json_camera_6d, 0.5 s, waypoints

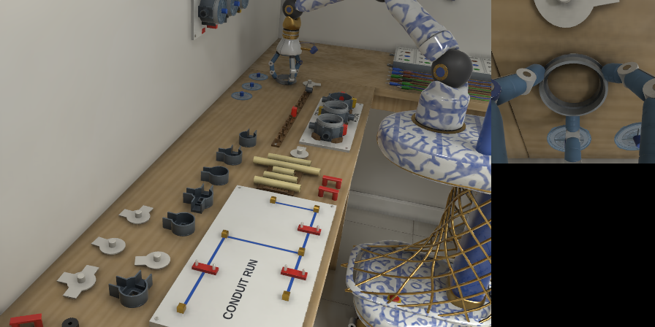R 152 -321 1894, -5 87 49, -73 30 -61, 67, tips 0 -41 146, 36 21 146, -37 20 146. Base. Camera 655, 5 -87 -49
{"arm": {"position": [0.152, -0.321, 1.894], "rotation": [0.679, 0.390, -0.622, -0.733, 0.301, -0.611], "gripper": 0.067, "thumb": [0.000, -0.041, 0.146], "index": [0.036, 0.021, 0.146], "middle": [-0.037, 0.020, 0.146]}, "base": [0.000, 0.000, 0.000]}

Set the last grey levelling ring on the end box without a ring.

{"arm": {"position": [0.160, -0.375, 1.854], "rotation": [0.679, 0.390, -0.622, -0.733, 0.301, -0.611], "gripper": 0.052, "thumb": [0.000, -0.028, 0.143], "index": [0.019, 0.011, 0.142], "middle": [-0.020, 0.011, 0.142]}, "base": [0.000, 0.000, 0.000]}
